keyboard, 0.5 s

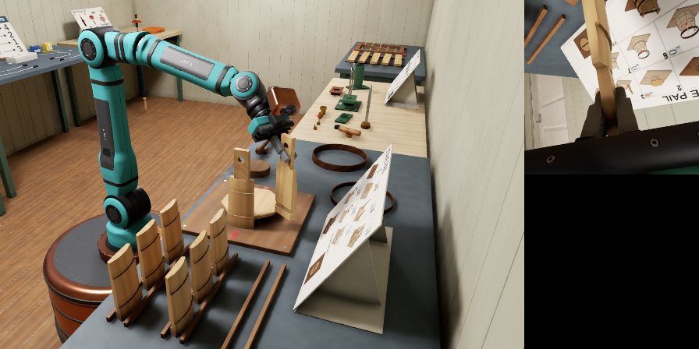R 80 444 990, 49 58 -65, 79 1 61, 12. Base. Camera 1489, 1 45 89, 100 -2 0

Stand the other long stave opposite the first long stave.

> a27 r4 w125 q17 x12
